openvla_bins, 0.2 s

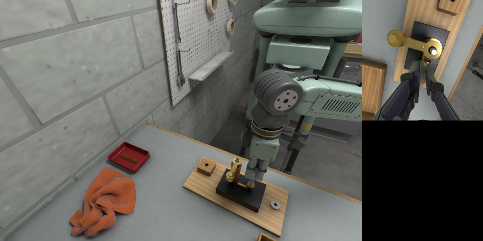R 200 138 503, 7 79 61, 29 -60 75, 9. Base. Camera 559, -7 -79 -61

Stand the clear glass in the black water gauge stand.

129 130 129 128 128 128 15 128 128 128
